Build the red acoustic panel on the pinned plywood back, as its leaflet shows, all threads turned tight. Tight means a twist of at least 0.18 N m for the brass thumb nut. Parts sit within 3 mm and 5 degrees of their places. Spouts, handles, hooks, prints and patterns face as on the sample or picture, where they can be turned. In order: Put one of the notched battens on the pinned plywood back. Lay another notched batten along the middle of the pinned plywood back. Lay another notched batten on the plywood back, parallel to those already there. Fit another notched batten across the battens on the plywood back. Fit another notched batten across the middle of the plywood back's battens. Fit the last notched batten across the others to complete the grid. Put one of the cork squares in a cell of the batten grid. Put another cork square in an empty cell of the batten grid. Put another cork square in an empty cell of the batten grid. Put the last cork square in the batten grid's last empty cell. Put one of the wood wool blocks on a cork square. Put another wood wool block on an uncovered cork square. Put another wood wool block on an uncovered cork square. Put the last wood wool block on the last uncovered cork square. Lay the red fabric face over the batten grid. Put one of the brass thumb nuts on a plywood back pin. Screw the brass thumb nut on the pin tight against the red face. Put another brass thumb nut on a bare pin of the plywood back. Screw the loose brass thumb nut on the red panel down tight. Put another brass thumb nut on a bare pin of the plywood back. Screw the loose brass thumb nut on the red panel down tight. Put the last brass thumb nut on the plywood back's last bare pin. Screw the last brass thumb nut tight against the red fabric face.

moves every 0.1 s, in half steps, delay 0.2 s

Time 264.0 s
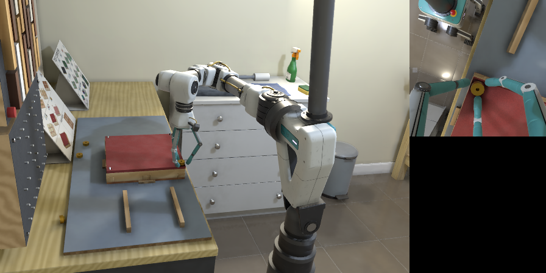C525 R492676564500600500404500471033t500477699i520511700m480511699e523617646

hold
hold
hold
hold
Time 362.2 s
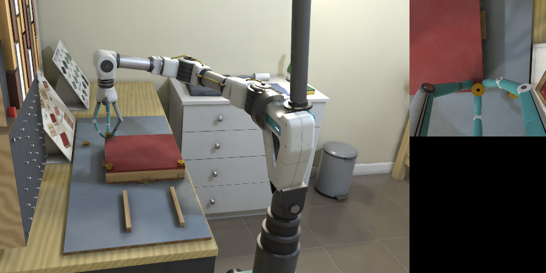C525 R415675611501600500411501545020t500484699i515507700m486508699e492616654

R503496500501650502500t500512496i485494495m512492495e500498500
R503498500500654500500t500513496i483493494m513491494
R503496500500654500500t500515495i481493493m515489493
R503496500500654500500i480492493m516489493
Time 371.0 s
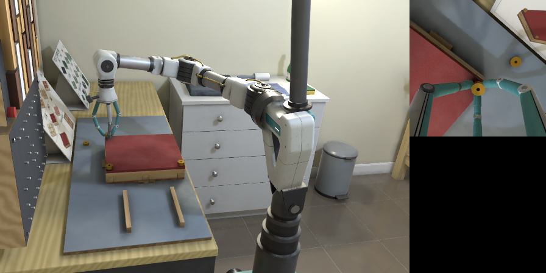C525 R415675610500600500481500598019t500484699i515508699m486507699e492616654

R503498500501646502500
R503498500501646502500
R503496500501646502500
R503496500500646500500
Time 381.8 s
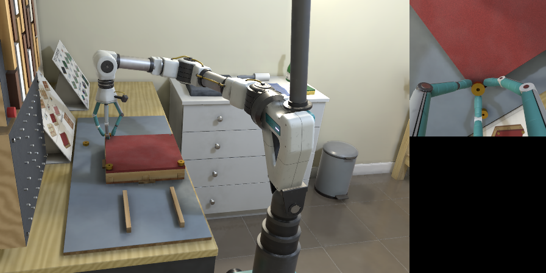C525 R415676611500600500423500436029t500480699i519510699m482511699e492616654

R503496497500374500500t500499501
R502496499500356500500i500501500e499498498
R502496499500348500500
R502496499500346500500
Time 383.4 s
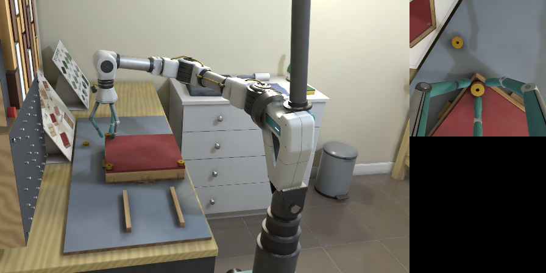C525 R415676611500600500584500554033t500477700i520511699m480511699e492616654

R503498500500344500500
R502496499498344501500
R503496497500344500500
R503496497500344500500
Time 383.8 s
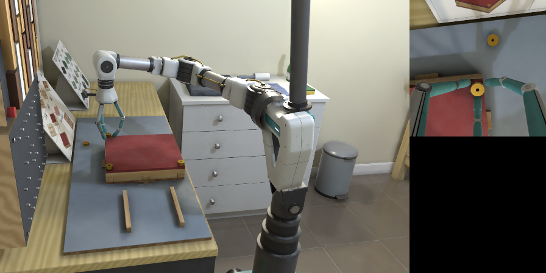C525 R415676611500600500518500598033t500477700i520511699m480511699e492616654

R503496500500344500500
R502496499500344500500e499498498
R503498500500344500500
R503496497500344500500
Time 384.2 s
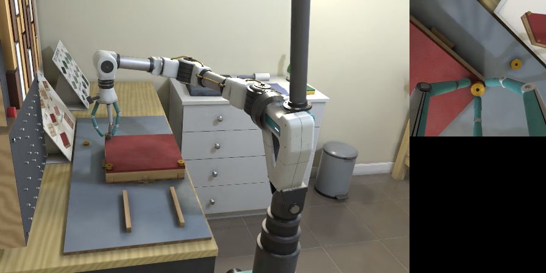C525 R415676611500600500440500580033t500477700i520511699m480511699e492616654

R503496497500344500500
R503496497500352500500
R502498499500390500500
R503498500500434500500
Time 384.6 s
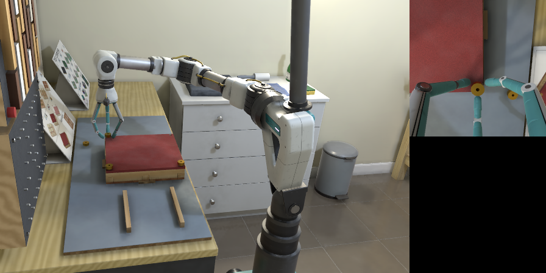C525 R415676611500600500401500510033t500477700i520511699m480511699e492616654

hold
hold
R503496497
hold
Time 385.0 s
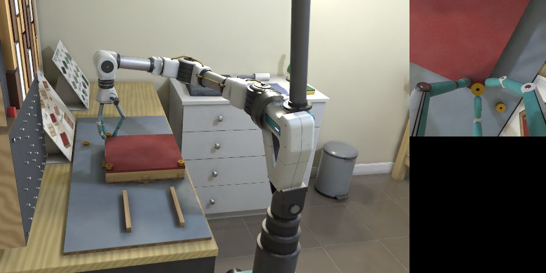C525 R415676611500600500402500482033t500477700i520512699m480511699e492616654

Rt500504500i498499500m502499500
Rt500506500i496498500m504498500
Rt500506500i496498500m504498500
Rt500506500i496497500m504498500
Rt500501499i496497500m504498500
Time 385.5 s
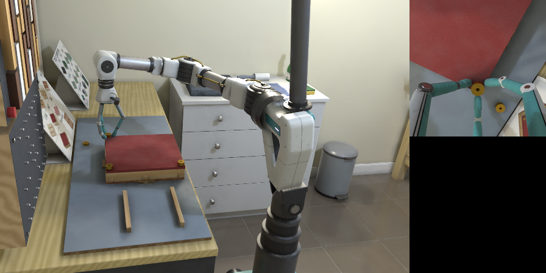C525 R415676611500600500402500482026t500482700i517510699m483510699e492616654

Rt500502499i500499500m501499500
Rt500508497i493496497m507496497
Rt500513496i487493495m513492495
R502498499500508500500t500516495i483490493m517490493
R502496499500542500500
R502496499500584500500e499496498
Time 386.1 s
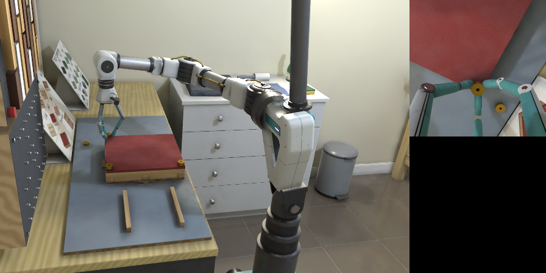C525 R415676611500600500402500482020t500484699i514509699m486509699e492616654

R503496497500618500500m515489494
R503496497500636500500m514489494
R502496499500642500500
R502496499500644500500
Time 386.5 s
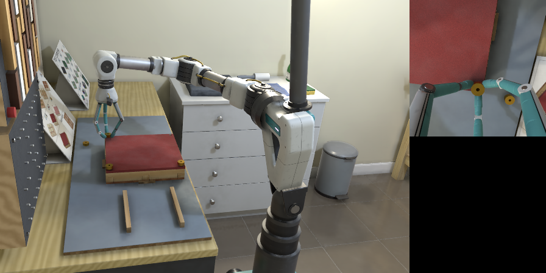C525 R415676611500600500405500532020t500484699i514508699m487509699e492616654

R502496499501646502500
R502496499501646502500
R502496499501646502500e499498498
R502496499500646500500
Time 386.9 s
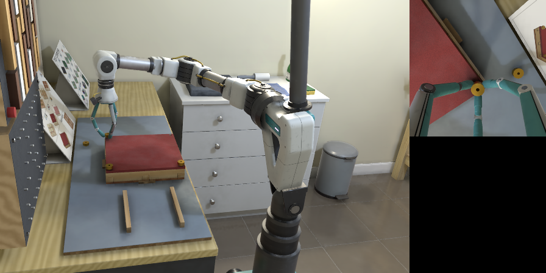C525 R415676611500600500454500589020t500484699i514508699m486509699e492616654

R503496500500646500500
R503498500500646500500m515488494
R503498500500646500500
R503496500500646500500
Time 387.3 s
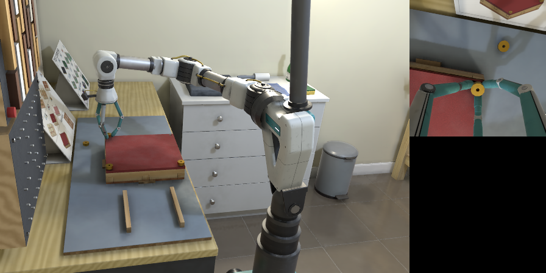C525 R415676611500600500529500596019t500484699i514509699m486509699e492616654

R502496499500646500500
R503498497501646502500e499498498
R503498497501646502500
R504496499500646500500i485489494
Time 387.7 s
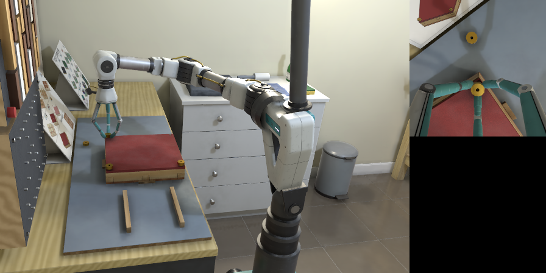C525 R415676611500600499588500548020t500485699i513509699m486508699e492616654

R503498500500646500500
R503498500500646500500
R502498499500646500500
R503498497500646500500
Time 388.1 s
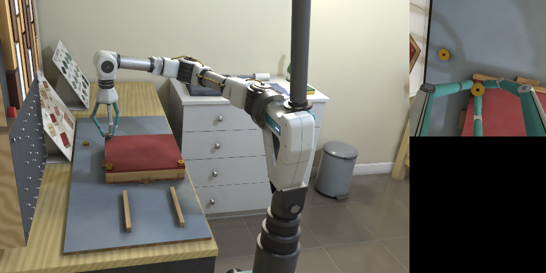C525 R415676611500600500596500473020t500485699i514509699m486508699e493616654

R502498499500646500500e499498498
R502496499500646500500
R502496499500646500500
R504498499500646500500
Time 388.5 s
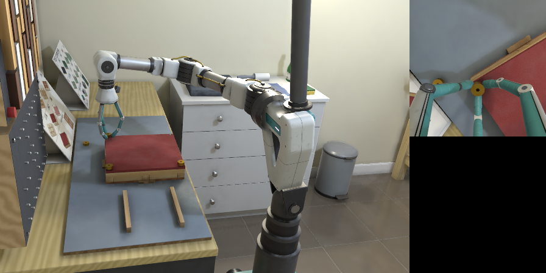C525 R415676611500600500551500414020t500485699i514509699m486509699e492616654

R504498499500646500500i485488493m514487493
R504498499500646500500
R502498499500646500500
R502498499500638500500t500511497i489492496m511490496e499498498
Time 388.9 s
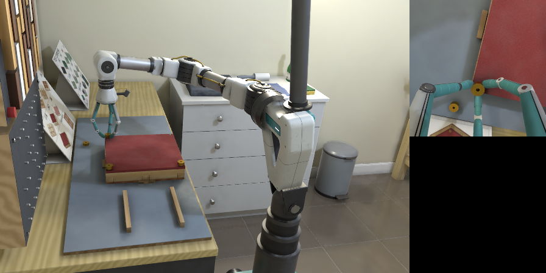C525 R415676611500600500476500403019t500484699i514508699m486509699e492616654

R503498497500602500500t500504499i495497499m503497499
R505498496500560500500t500499500i498501500m499503501
Rt500498500i499502500m499503500
R503498497500510500500t500498500i500502500m498503500
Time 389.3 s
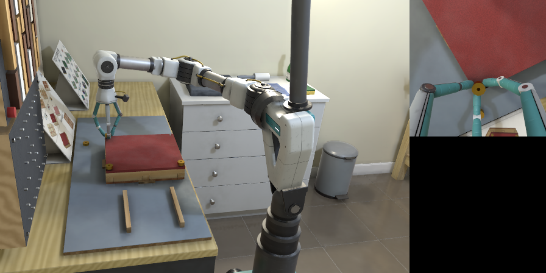C525 R415676611500600500425500434021t500484699i517507699m485507699e492616654

Rt500497500i501503500m498502500
Rt500497500m498502500
Rt500497500m499501500
R503498497500492500500t500496500i503503500m499501500
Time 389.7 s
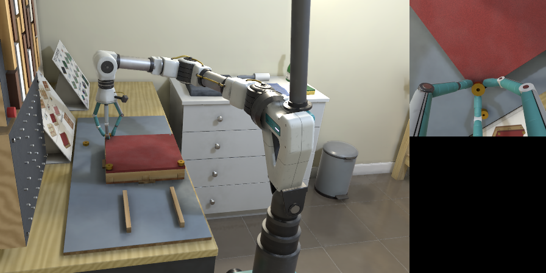C525 R415676611500600500422500437027t500481699i517509699m483511699e492616654

R503498497500454500500t500495500i504503500m498501500
R503496497500410500500t500495500i505503500
R502496499500374500500i504502501
R502496499500354500500t500499501i501500501
R502496499500348500500t500504499i495497499m505496499
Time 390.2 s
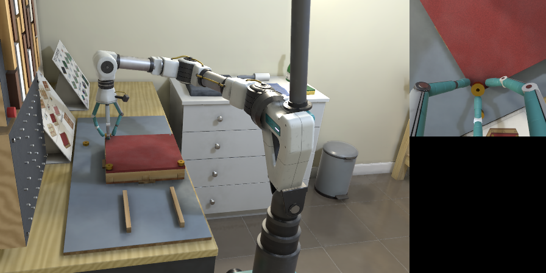C525 R415676611500600500442500419035t500475699i521513699m481512699e492616654

R503496497500344500500t500510497i488492496m512493496
R503496497500344500500t500515496i483490494m517490494e499498498
R504496499500344500500t500497502i504502502m495503502
R503496500500344500500t500493503i507503503m493505503
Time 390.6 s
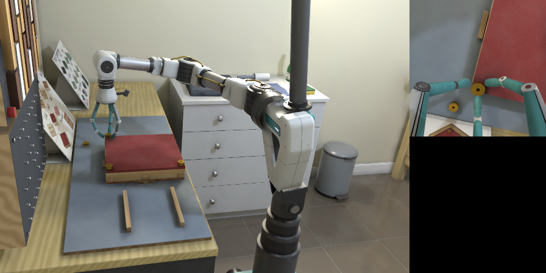C525 R415676611500600500517500402022t500482697i515509697m485508698e492616654

R503496500500344500500t500493502i508503502m492506502
R502498499500344500500t500498500i503501500m497502500
R503498497500344500500i500499500m500500499
R503498497500344500500t500501500e499498498
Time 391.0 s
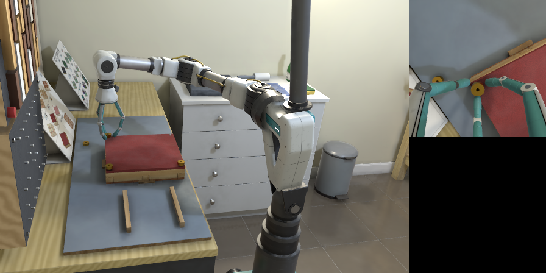C525 R415676611500600500584500446037t500476700i521512700m478512700e492616654

R503496497500344500500m501499500
R503496497500344500500i499500500m501500500
R503496497500344500500
R502496499500344500500
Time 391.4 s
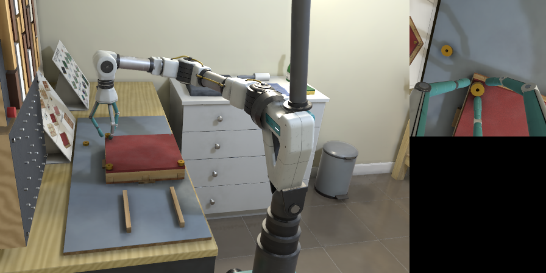C525 R415676611500600500597500525034t500477700i521511700m479512699e492616654

R502496499500344500500
R502496499500344500500
R504498499500344500500e500498500
R504498499500344500500
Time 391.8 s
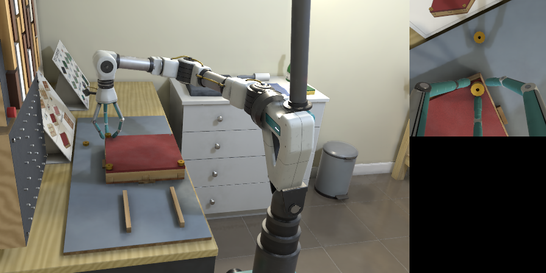C525 R415676611500600500547500588034t500477700i520512700m480512699e492616654

R504498499500344500500
R502496499499344498500
R502496499499344498500
R502496499500344500500
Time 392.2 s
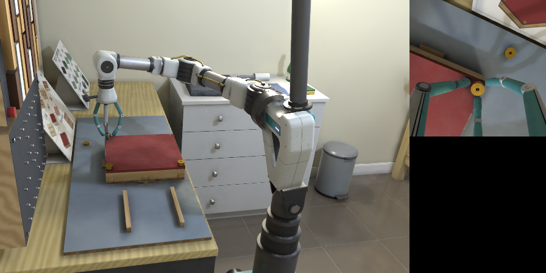C525 R415676611500600500467500594034t500477700i520512700m480512699e492616654

R503496497500344500500
R504498499500344500500e500498500
R503498497500352500500
R503498497500390500500
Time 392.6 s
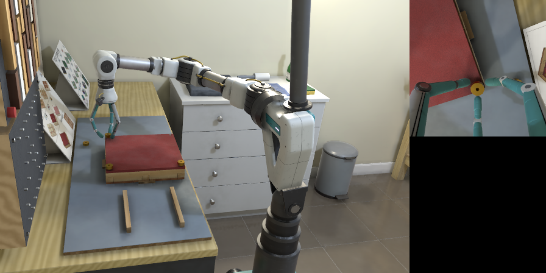C525 R415676611500600500408500540034t500477700i520512700m480512699e492616654

hold
R503496500500472500500
hold
hold
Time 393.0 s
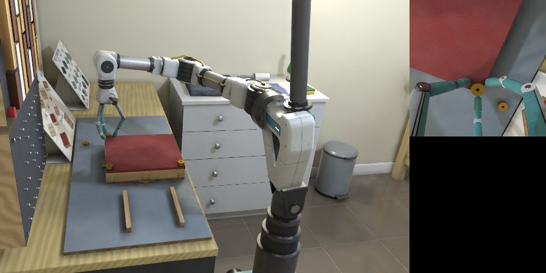C525 R415676611500600500401500485034t500477700i520513700m480512699e492616654

hold
Ri500498499
Rt500503500i497497500m502499500
Rt500506500i496497500m504498500
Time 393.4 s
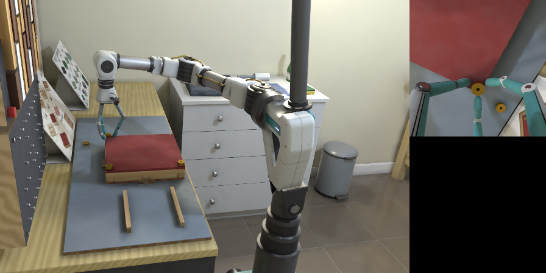C525 R415676611500600500402500482034t500477700i520512700m480512699e492616654

Rt500506500i496498500m504498500
Rt500506500i495498500m504497500
Rt500506500i495498500m504497500
Rt500500499i500500499m504497500
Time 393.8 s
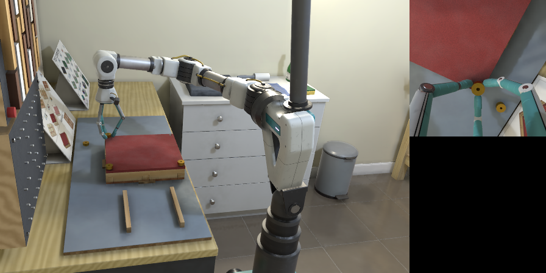C525 R415676611500600500402500482023t500483700i516509700m484509699e492616654

Rt500505498i494496498m505497498
Rt500513495i484491494m514492494
Rt500517495i480489493m517491493
hold
R503496497500506500500t500515495i482489493
R502496496500544500500t500516495i481488492m518491493
R500496497500586500500
R500496497500622500500i480488492m517490493
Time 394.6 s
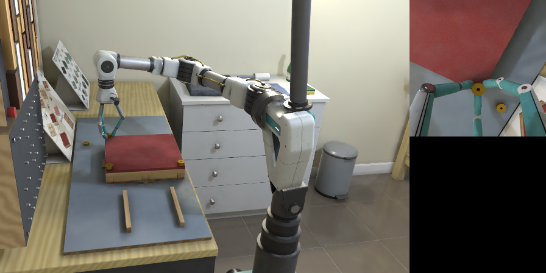C525 R415676611500600500401500484019t500485699i515509699m486508699e492616654

R500496497501638502500t500518494i478487491m520489492
R500496497501646502500t500520492i475486489m522488490
R500498497501648502500t500521492i474485489m523487490e500498500
R500498497500650500500
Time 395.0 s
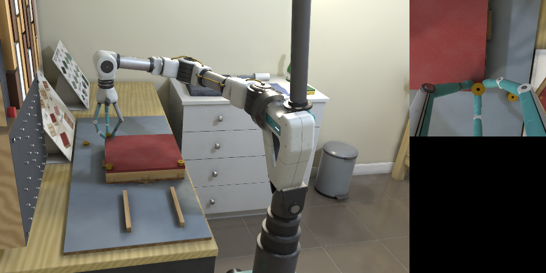C525 R415676611500600500410500543019t500485699i515508699m487508699e492616654

R502496499500650500500m523488490
R500496500500650500500
R500496500501650502500
R500496500501650502500
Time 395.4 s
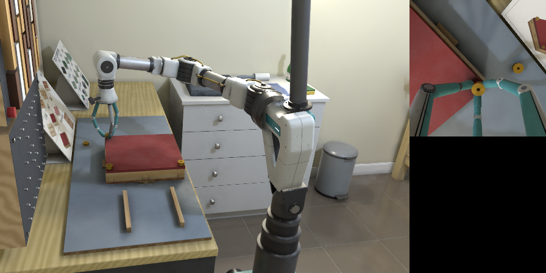C525 R415676610501600500466500594019t500485699i514508699m487507699e492616654

R500498500501650502500
R501498502501650502500e500498500
R501498502501650502500
R503496500500650500500
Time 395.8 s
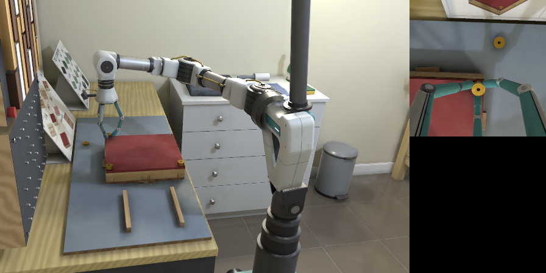C525 R415676610500600500543500590019t500485699i514508699m487508699e492616654

R503496500500650500500
R504496502500650500500
R504496502500644500500
R506498501500618500500
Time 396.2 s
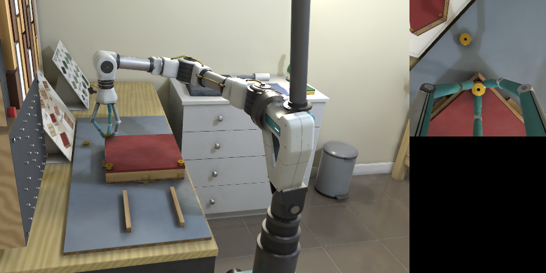C525 R415676610500600500594500533019t500485699i515508699m487508699e492616654

R507498499500586500500
R510498499500560500500t500520493i472488489m521486490
R512498498502548499500
R510498497502556499500e499496498
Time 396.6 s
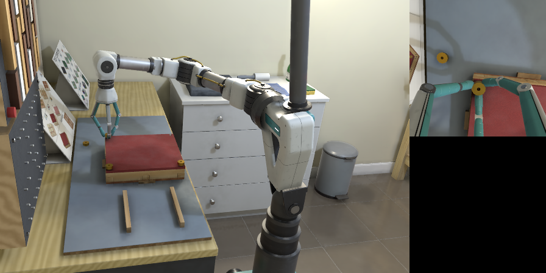C525 R415676610500600499596500474019t500485699i517506699m489509699e492617654

R510498497500570500500i471490489m519485491
R507498496500582500500
R506498495500588500500i470492489m518485491
R506498495500590500500
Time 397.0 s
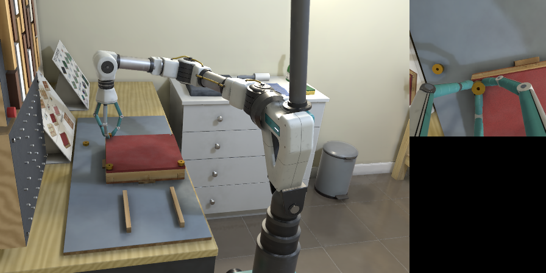C525 R415676610500600500584500445019t500484699i517505699m489508698e493616654

R505498493500592500500t501521493i469493489m518484491
R505498493499592498500
R504496492499592498500t501521492i469496488m517481490
R501496492498592501500t501521492i471499489m518478489
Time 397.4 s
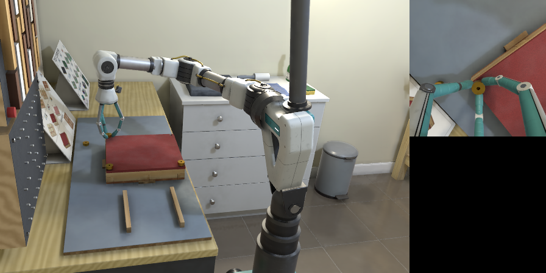C525 R415676611500600501550501413018t500484699i516503699m489510699e492616654

R499496490500592500500t501521493i470502490m516476490
R499496490498592501500t501520493i469503490m514474490e497498497
R499496493500592500500t501520493i469504490m514473490
R499496493498592501500t501521493i469505490m514472490
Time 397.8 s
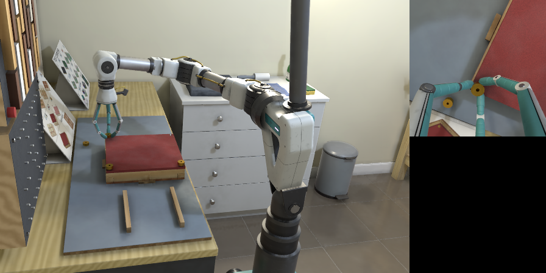C525 R415676611500600500503500400018t500485699i515501698m490512698e492616654

R498496494500588500500
R498496494498566501500t501520493i468505490m514470489
Rt501520493
Rt501520493
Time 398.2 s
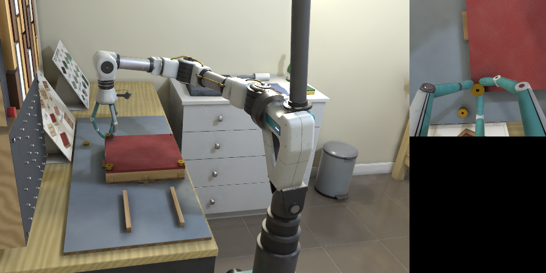C525 R415676610500600500457500410018t500485699i515501698m489512699e492616653

Rt501520493
Rt501521493
Rt501521493
Rt501516495i477499493m515482492
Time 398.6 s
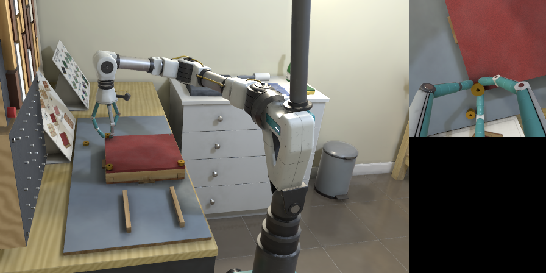C525 R415676610500600500447500415019t500485699i515500698m489512699e492616653

Rt500505498i492501498m504492498
Rt500499500i500501500m499500500
Rt500499500i500502500m498500500
R501496494500500500500t500499500i500503500m497501500
Rt500499500i500504500m497501500
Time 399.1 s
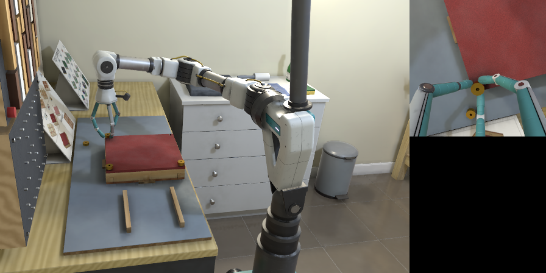C525 R415676610500600500447500415023t500482700i518498699m489513699e492616653

Rt500496499i504507500m494502500
Rt500494499i505510500m493501500
Rt500494500i503509501m494499501
Rt500498501m496498501
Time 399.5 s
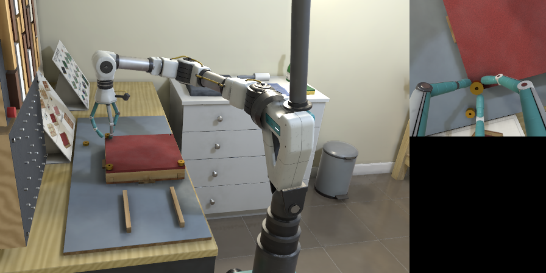C525 R414676610500600500447500415033t500477699i522506699m483514699e491616653

Ri499503500
hold
Ri499501500
hold
hold
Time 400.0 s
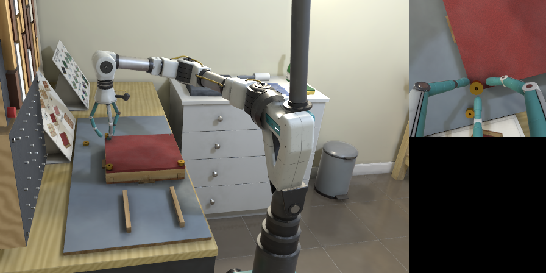C525 R414676610500600500447500415037t500475700i522513699m479513700e492616653

R506496501
R507496502500494500500
R507496502500460500500
R504496502500420500500
R503498500500386500500
R502498499501370502500
R503498497501364502500
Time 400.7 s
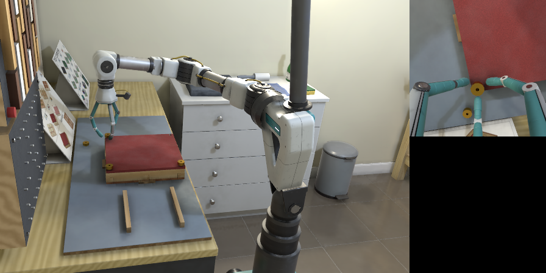C525 R415676610500600500468500405037t500475700i522513700m479513700e492616654

R503496497500362500500e499494498
R503496497500360500500
R502496499500368500500
R502496499500402500500
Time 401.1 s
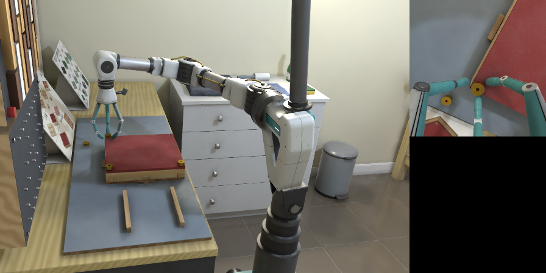C525 R415676610500600500538500407037t500475700i521513699m479513700e492616654

R503496500500442500500
hold
Rt500503500i498498500m503498500
Rt500506500i496497500m505497500
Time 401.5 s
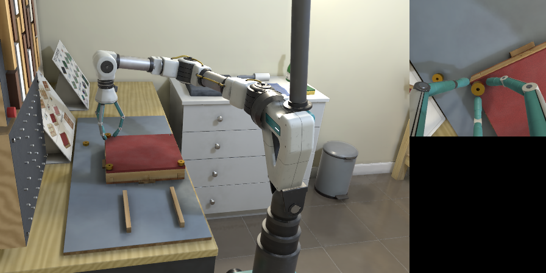C525 R415676610500600500578500437037t500475700i521513699m479512700e492616654

Rt500506500i496497500
Rt500506500i496498500m505497500
Rt500506500i496498500m505497500
Rt500501500i496498500m505497500
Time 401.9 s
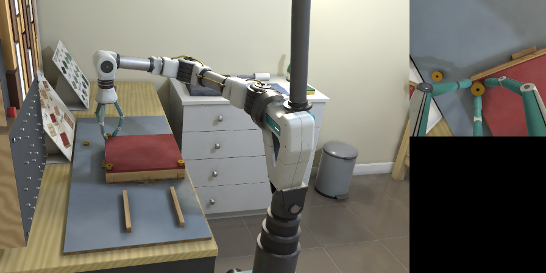C525 R415676610500600500579500439026t500481700i517510699m484510700e492616654

Ri496498500m500500499
Rt500509497i491495497m510494496
Rt500518494i483490493m519489492
hold
Ri483490493
R505496496501510502500t500515495m519489493
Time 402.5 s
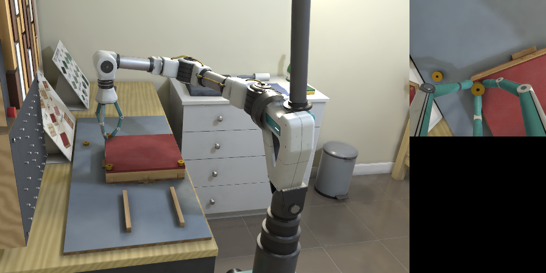C525 R415676611500600500579500439020t500484699i514508699m486508699e492616654

R506496495501522502500
R508496494500532500500
R508496494500538500500t500517494i481491492m519488492
R506496492500552500500t500519493i478491491m521486491
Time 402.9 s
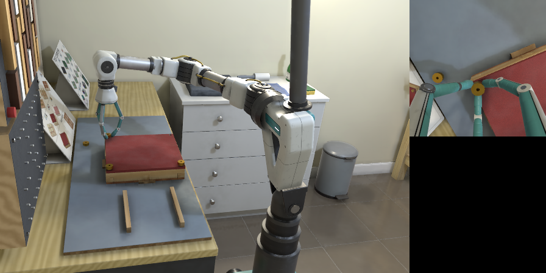C525 R415676610500600500574501433019t500484699i515507699m487508699e492616654

R506496492500566500500t500521492i476491490m523485489
R504496492500578500500t500522492i474492490m523483489
R504496492500584500500i473494490m522481489
R502496493500588500500i472496490m520479490
